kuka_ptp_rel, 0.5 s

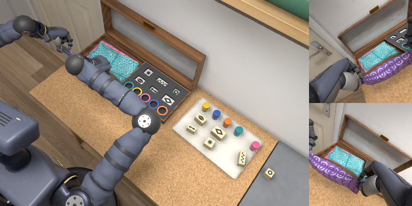R joints 113 10 -83 97 -104 93 -86, 498 77 151, 2 14 -99, 100 -9 0, 0, tips 16 40 123, 17 55 124, 7 45 63, -10 43 56, -22 42 51. L joints 110 67 -81 109 89 -80 42, 516 276 152, -1 -14 -99, -100 9 0, 0, tips 16 -46 122, 16 -60 124, 7 -45 62, -10 -43 56, -22 -42 51. Torso joints 461. Base. Camera 55 -492 1081, 43 27 -86, 57 -82 2

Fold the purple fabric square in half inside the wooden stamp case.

R: PTP_REL {A1 -2.23, A2 0.29, A3 -1.95, A4 -3.36, A5 -2.44, A6 -3.10, A7 -3.19}
L: PTP_REL {A1 -2.95, A2 -2.99, A3 -0.95, A4 -4.14, A5 -2.42, A6 3.05, A7 -1.27}
